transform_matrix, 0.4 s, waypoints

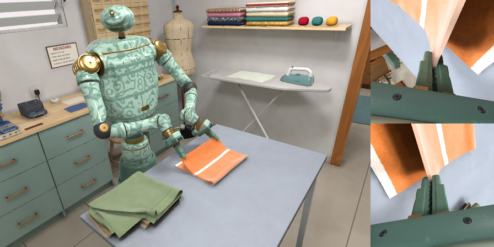R 463 -67 892, 67 -6 -74, 74 -7 67, 3. L 494 194 882, 64 36 -68, -74 7 -67, 3. Base. Camera 1183 -884 1598, -58 69 -43, 78 63 -5
right matrix: 0.093 0.740 0.666 0.463 0.996 -0.070 -0.061 -0.067 0.002 0.669 -0.743 0.892; gripper: 0.003
left matrix: 0.195 -0.742 0.641 0.494 -0.929 0.070 0.364 0.194 -0.315 -0.667 -0.675 0.882; gripper: 0.003
base: 0.000 0.000 0.000

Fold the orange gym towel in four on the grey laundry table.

right matrix: 0.095 0.740 0.666 0.439 0.996 -0.071 -0.062 -0.065 0.002 0.669 -0.744 0.867; gripper: 0.002
left matrix: 0.196 -0.743 0.641 0.469 -0.928 0.070 0.365 0.197 -0.316 -0.666 -0.676 0.856; gripper: 0.000
